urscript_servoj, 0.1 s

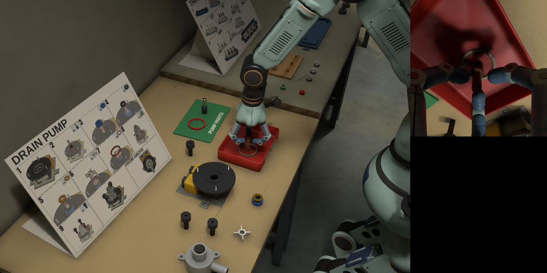R joints -18 28 115 -5 30 -99, 405 139 46, 0 0 -100, -52 85 0, 26, tips 0 -21 133, 18 11 133, -18 10 132. Torso joints 272. Base. Camera -73 1094 976, 42 -63 -65, -83 -56 1
servoj([-0.3150, 0.4898, 2.0030, -0.0895, 0.5151, -1.7279])
rq_move(208)
set_thumb([0.000, -0.021, 0.133])
set_index([0.018, 0.011, 0.133])
set_middle([-0.018, 0.010, 0.132])
set_torso([0.272])
set_base([0.000, 0.000, 0.0000])

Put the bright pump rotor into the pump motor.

servoj([-0.3160, 0.4513, 1.9991, -0.0835, 0.5570, -1.7341])
rq_move(207)
set_thumb([0.000, -0.022, 0.132])
set_index([0.019, 0.011, 0.132])
